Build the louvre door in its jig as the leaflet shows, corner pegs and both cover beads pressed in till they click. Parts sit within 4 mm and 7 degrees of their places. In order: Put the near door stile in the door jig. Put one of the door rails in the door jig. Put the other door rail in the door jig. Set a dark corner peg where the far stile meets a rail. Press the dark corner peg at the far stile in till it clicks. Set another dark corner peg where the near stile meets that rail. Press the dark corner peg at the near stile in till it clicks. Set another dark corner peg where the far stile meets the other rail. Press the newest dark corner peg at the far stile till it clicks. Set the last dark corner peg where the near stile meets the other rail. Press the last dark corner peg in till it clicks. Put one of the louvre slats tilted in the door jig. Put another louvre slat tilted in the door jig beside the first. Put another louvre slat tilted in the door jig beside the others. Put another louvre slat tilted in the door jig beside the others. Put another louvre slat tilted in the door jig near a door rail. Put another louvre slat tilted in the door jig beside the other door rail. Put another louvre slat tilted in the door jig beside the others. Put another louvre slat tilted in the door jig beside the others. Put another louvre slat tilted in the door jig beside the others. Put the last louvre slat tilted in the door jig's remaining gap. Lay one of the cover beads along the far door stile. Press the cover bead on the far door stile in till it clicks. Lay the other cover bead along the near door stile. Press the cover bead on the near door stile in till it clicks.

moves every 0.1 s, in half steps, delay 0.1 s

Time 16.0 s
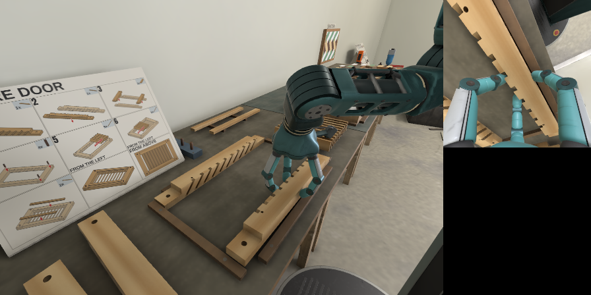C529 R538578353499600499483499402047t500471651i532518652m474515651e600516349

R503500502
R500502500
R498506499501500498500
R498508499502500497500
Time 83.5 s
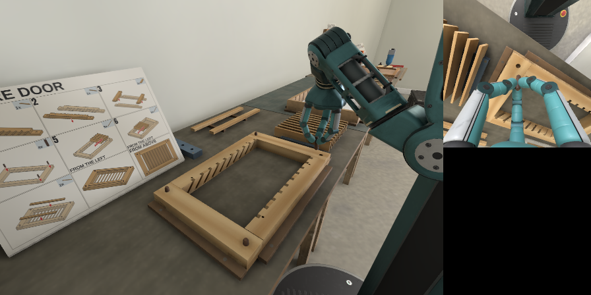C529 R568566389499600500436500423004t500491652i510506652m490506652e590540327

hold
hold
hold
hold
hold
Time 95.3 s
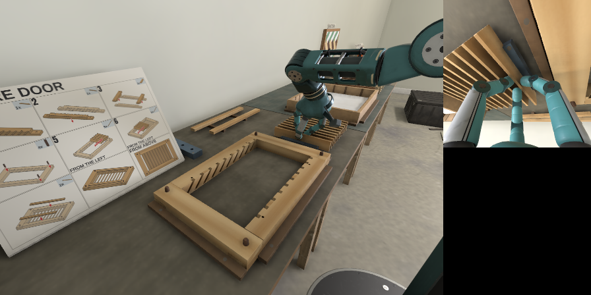C529 R567576419496593536401491512012t500487653i513507653m488507653e596506354

Rt500506499i499500499m501500499
Rt500504499m500500499
Rt500505497i491495495m508495495
Rt500509494i482490490m515491491
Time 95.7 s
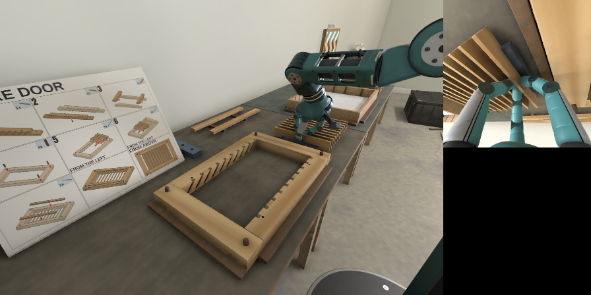C529 R567577419496593536401491512007t500491652i513507653m490506652e596506354

Rt500513492i477487486m519489488
Rm515491491
Rt500512493i480488487m515491490
hold
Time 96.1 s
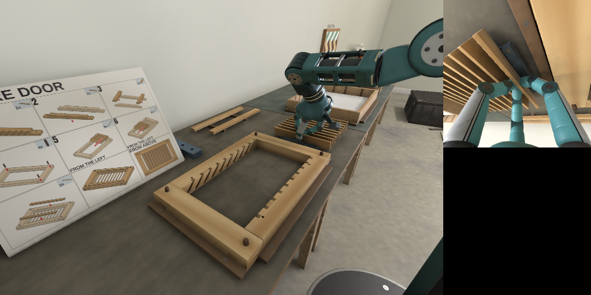C529 R567577419496593536401491512002t500493651i512507653m494503650e596506354

hold
R497486500
R492472497
R483458492496500505500
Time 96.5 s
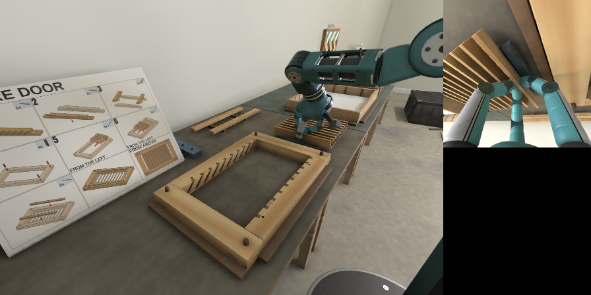C529 R567574419496593536401491512002t500493651i512507652m494503650e596506353

R473456486491500511500
R458458479485498519500
R447468470479496527500
R439478464474494530500
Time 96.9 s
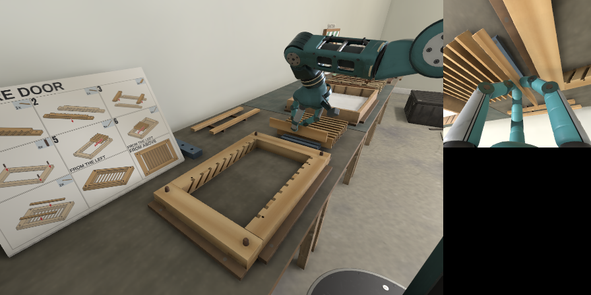C529 R558566414484595527403480512002t500493651i512507652m494503650e596506354

R439486461474494530500
R438494459474496530500
R439502451471498530500
R442506444468500528500
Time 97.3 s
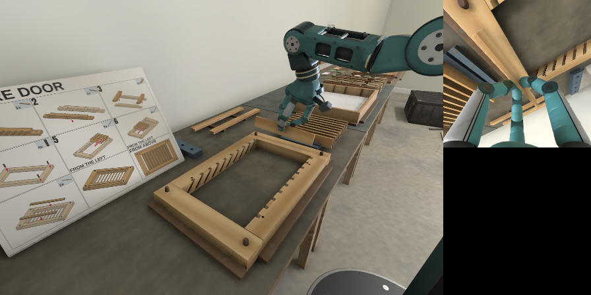C529 R545565405463593508409463515002t500493651i512507652m494503650e595506355

R444508435466502524500
R446508429464502520500
R450512425462502519500
R458518421463502517500
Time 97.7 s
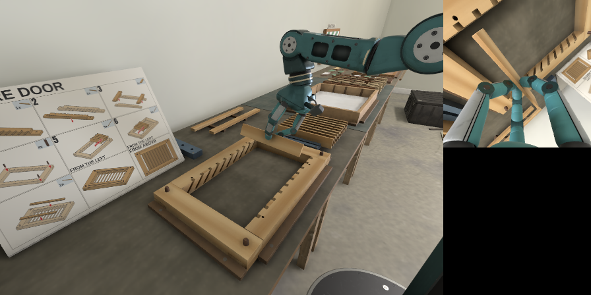C529 R533566390450585486415454527002t500493651i512507652m494503650e594505356

R465524421469502514500
R476526440478502511500
R489522463487500507500
R495512483
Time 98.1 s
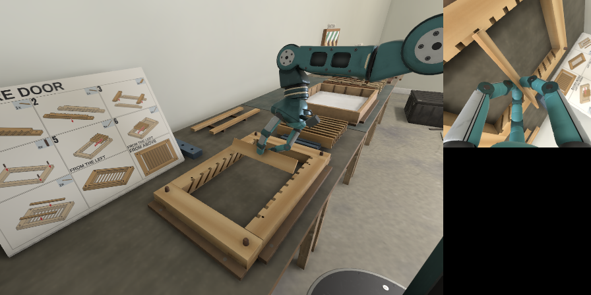C529 R528571378443578474419453536002t500493651i512507652m494503650e594505355

hold
R500500500
hold
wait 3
R505510507495502503500
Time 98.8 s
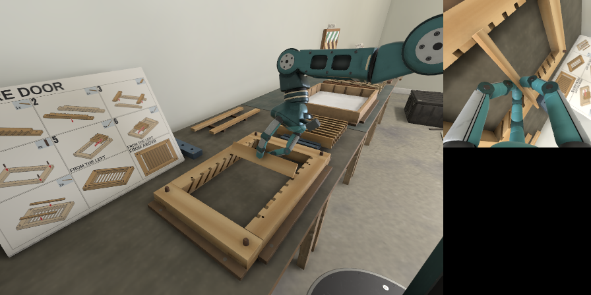C529 R528571377443577473419453536002t500493651i512507652m494503650e593505355

R510516510491502505500
R507514511492500504500
R502506507498498503500
R499504504503496502500
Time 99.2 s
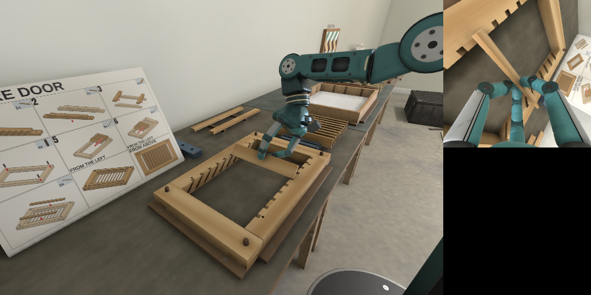C529 R529574379441574469421453538002t500493651i512507652m494503650e593505357

R500504503503496502500
R502504501
R501504498
R498506496499500502500
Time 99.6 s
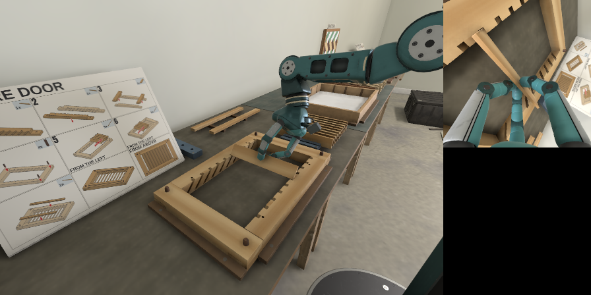C529 R529574379440574469421451536002t500493651i512507652m494503650e593505357

R497510495498500503500
R495514493491500508500
R493518492487500510500
R492520491490500510500
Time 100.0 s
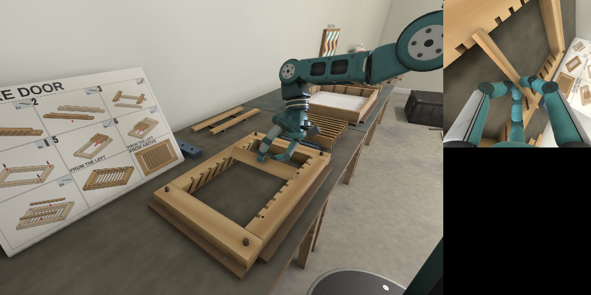C529 R528577378437570466423449538002t500493651i512507652m494503650e592504359

R492520488493500505500
R490518487
R490516487499500502500
R493510492
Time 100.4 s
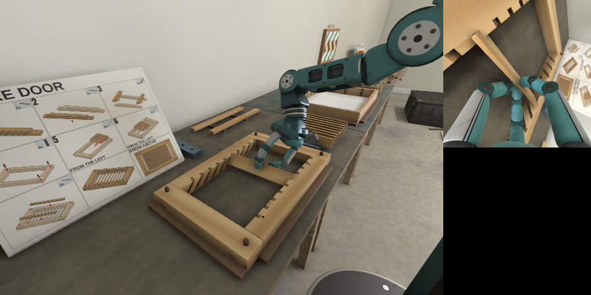C529 R526580375435566463424448540002t500493651i512507652m494503650e590503361

hold
R500500500
hold
hold
R498498499t500509495i482489489m512493492
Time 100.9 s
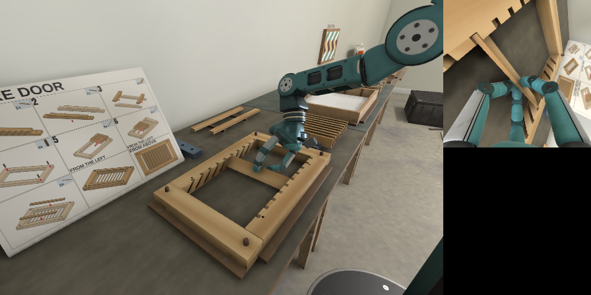C529 R525581375434566463425448540002t500493651i512507652m494503650e590503361

Rt500501498i490494494m504498497
R497496498t500492501i500500499m494504501
Rt500489502i504502500m490506502
Rt500489502i504502500m489506503
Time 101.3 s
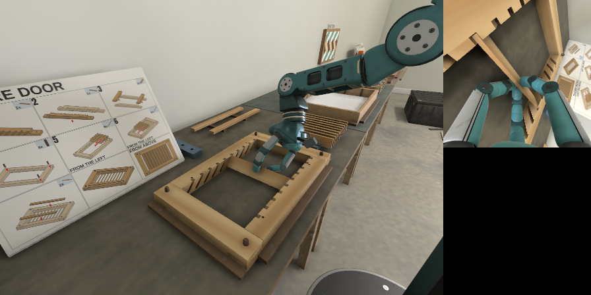C529 R525581374435566463425448540007t500489651i513507652m491505650e590503360

Rt500492501i504502500m492505502
Rt500498500i502501500m497502501
Rt500501500m501500500
R502498501
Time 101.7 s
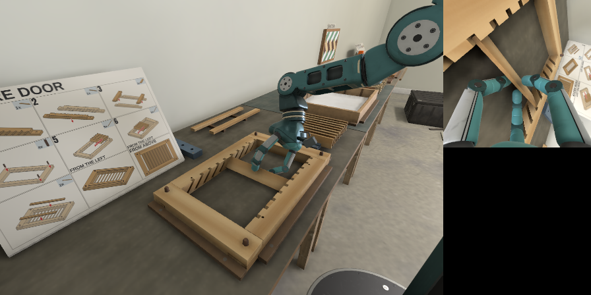C529 R525581374434566463425448540022t500480652i516509652m483510653e590503360

R506490505
R511480512
R519466521
R526456531501500498500
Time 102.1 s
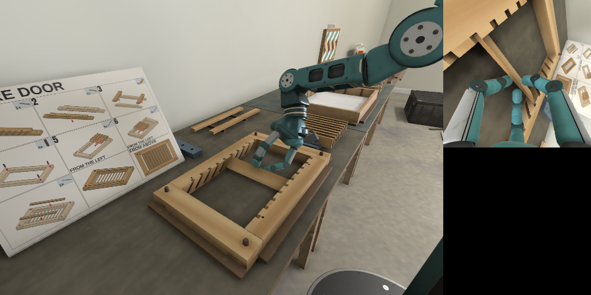C529 R527577376434566463425448540021t500481653i516509652m484509652e592504360

R534462540512500492500
R539476547521500483500
R543488549527500478500
R543488552530500478500
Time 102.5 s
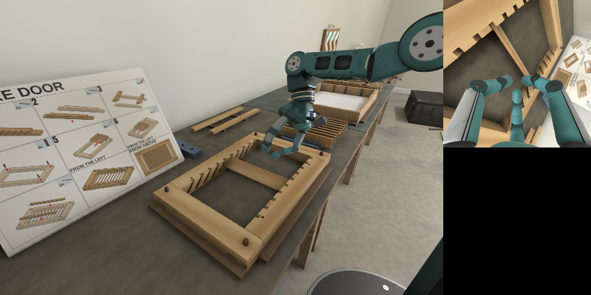C529 R535571386441576472420451534021t500481653i516509652m484509652e596505358

R544490550530500478500
R546490552530500478500
R546490552530500478500
R546488552530500475500
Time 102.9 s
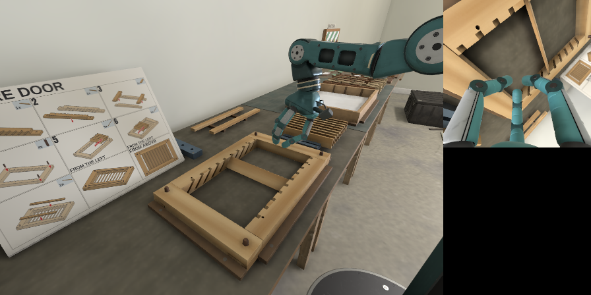C529 R545569397454588490413458524021t500481653i516509652m484509652e597506356

R547490550530500475500
R547490550530500475500
R548490549528500474500
R548490549528502474500
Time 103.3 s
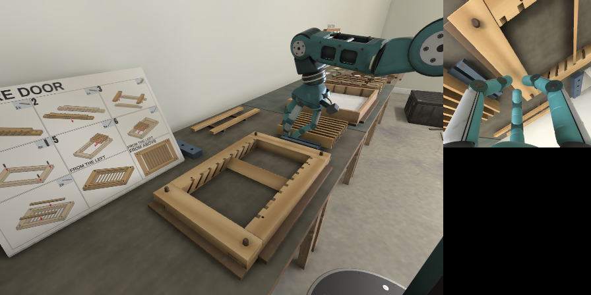C529 R554568407468595507407468517021t500481653i516509652m484509652e598506355

R548498549528502474500
R549506547528502474500
R546518545527502476500
R542526541523502477500
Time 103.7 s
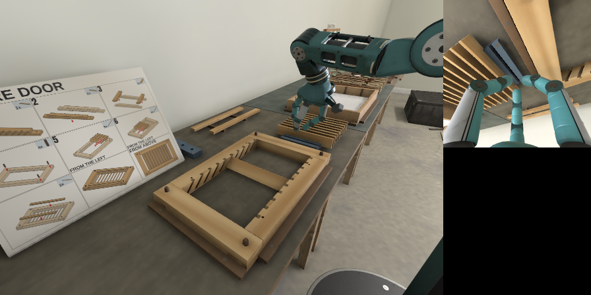C529 R566568418488595528402484513021t500481653i516509652m484509652e598507354

R532528531517500485500
R521520519510500490500
R511512509507500495500
hold
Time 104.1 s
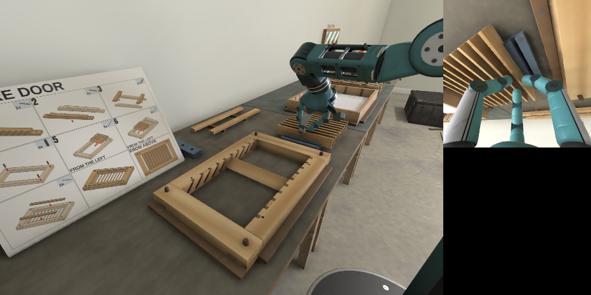C529 R571573423496593536401491512021t500481653i516509652m484509652e598506355

hold
hold
hold
R500508500
R500518500t500503500i498499500m502499500
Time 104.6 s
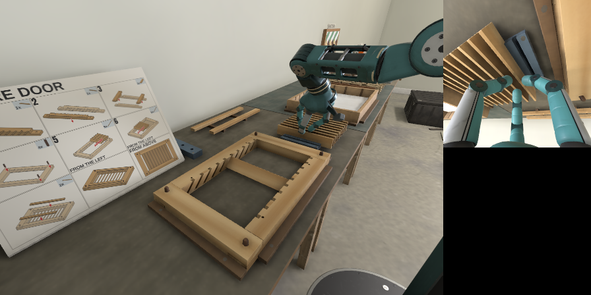C529 R571573423496593536401491512021t500481652i516509652m484509652e598506355

R500522500500502500500t500505500i496498500m504498500
R500520500t500505500m504498500
R500512500t500505500i496498500m504497500
Rt500505500i496498500m505497500
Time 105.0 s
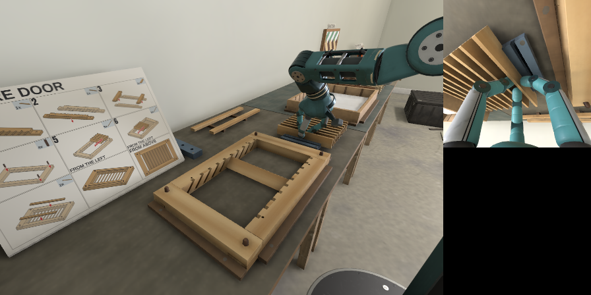C529 R571577423496593536401491513012t500487653i513508653m488507653e597506356

Rt500505500i500500499m505497500
R501500498t500501500i501500500m505497500
Rm506497499
Rt500503498i495497498m505497497
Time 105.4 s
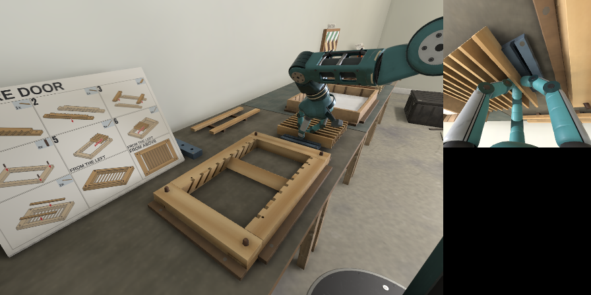C529 R571577423496593536401491513007t500490653i514508653m492505653e597506355

Rt500510496i488493494m511494493
Rt500514493i481489489m516491488
Rt500514492i480488487m518490487
Rt500514492
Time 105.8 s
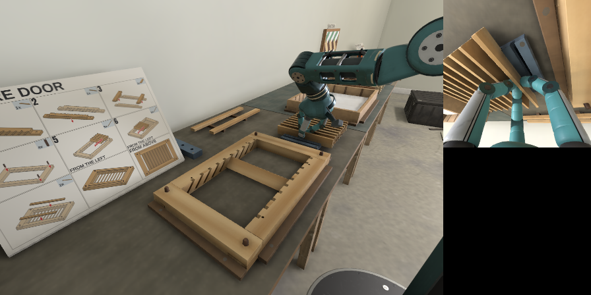C529 R571577423496593536401491513002t500493651i512507652m494503652e597506355

R500498500
R497486500i481489488
R493474499
R483462492498500503500
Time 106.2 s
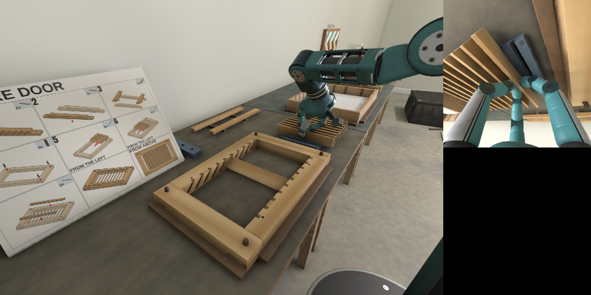C529 R571574423496593536401491513002t500493651i512507652m494503652e597506355

R474456484491500508500
R459462475483498518500
R448472469477498525500
R443480462474498530500
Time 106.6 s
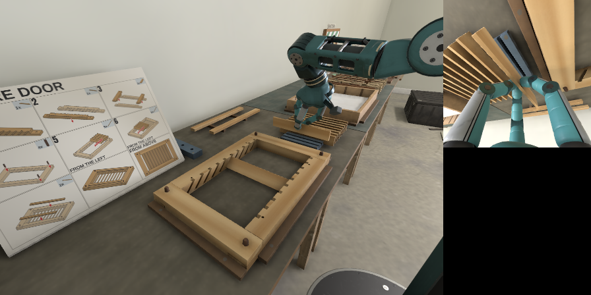C529 R563567418486595527403481514002t500493651i512507652m494503652e597506355

R440484460472498532500
R440492457472498529500
R441496455470498528500
R442502451470498528500
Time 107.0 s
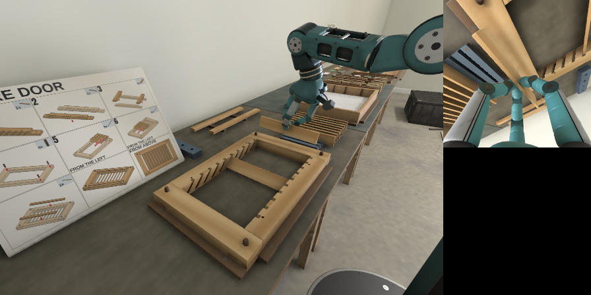C529 R550565409466594508408465518002t500493651i512507652m494503652e596505357

R444506445468500528500
R446508436466500524500
R451510430465500521500
R460518425466500517500
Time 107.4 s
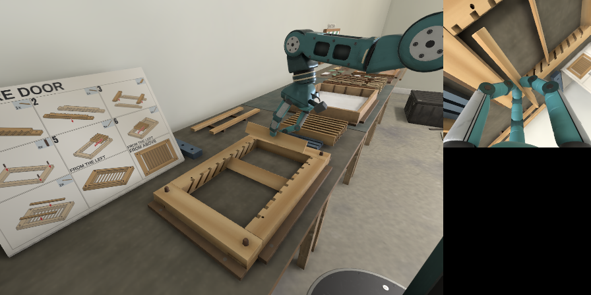C529 R538566396450586487415455527002t500493651i512507652m494503652e594505358

R469528427469500514500
R479528443477500510500
R490522464487500507500
R497512485
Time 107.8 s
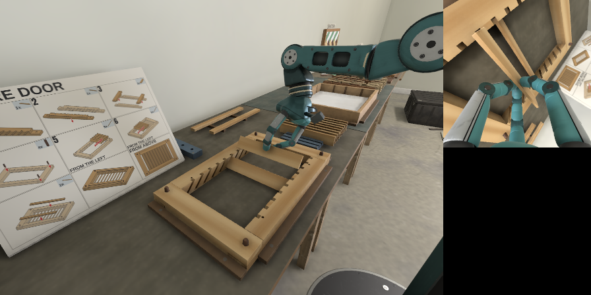C529 R533571384444578473419454535002t500493651i512507652m494503652e594505357

R499504494
hold
hold
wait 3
R505506507498502499500
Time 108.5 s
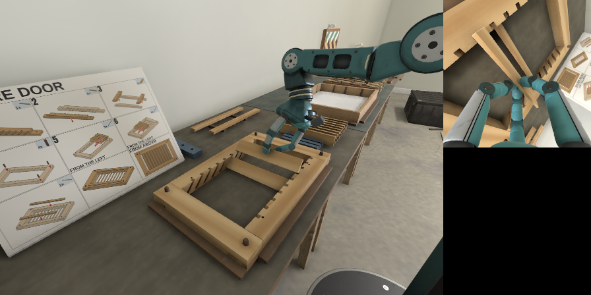C529 R533572383444578473419453535002t500493651i512507652m494503652e594505357

R508510512
R504508511
R499504507503498500500
R499504504503496502500
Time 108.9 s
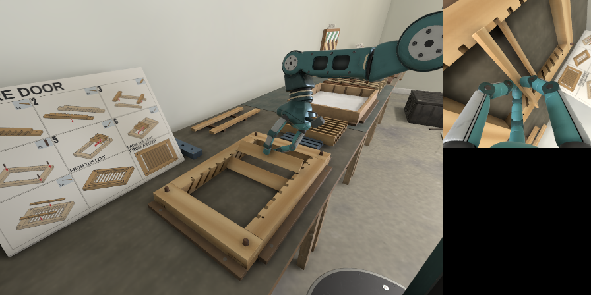C529 R534573385444578473419454536002t500493651i512507652m494503652e594505358

R502504504503496502500
R502504501
R500504497
R497506495499500502500
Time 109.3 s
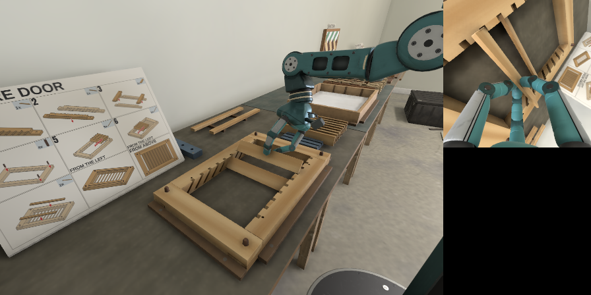C529 R534574385443578473419452533002t500493651i512507652m494503652e594505358

R497508495496500505500
R495514493491500508500
R493518492487500510500
R492520491488500508500
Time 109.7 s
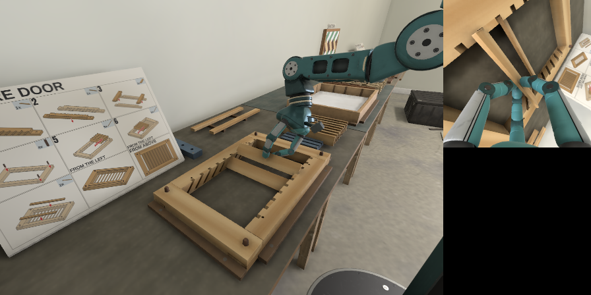C529 R533576384440574470421451535002t500493651i512507652m494503652e594504359

R492520488493500505500
R490518487498500503500
R490516487
R493510492
